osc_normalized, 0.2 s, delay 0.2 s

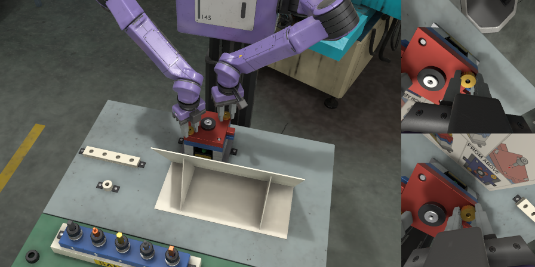R 435 -35 954, 0 0 -100, 77 -64 0, 28. L 339 65 953, 0 0 -100, -51 86 0, 28. Base. Camera 1270 226 1975, -62 -17 -77, -26 97 0

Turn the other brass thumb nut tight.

[0.002, 0.005, 0.003, 0.001, 0.000, -0.120, 0.08, 0.002, -0.002, -0.001, 0.000, -0.001, -0.125, 0.08, 0.000, 0.000, 0.000]
